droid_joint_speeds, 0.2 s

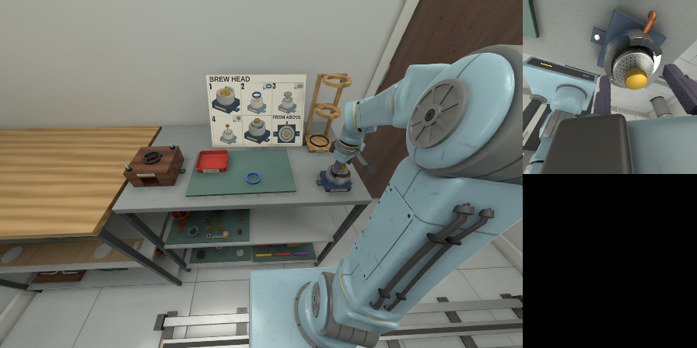R joints 14 6 0 118 -17 65 -66, 422 -90 95, 0 1 -100, 55 -83 0, 67. Torso joints 349. Base. Camera 20 181 516, 68 -3 -73, -4 -100 0

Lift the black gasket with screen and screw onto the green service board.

[-0.03, 0.05, -0.01, 0.06, 0.04, -0.14, 0.32, 0.07, 0.000, 0.000, 0.000, 0.00]
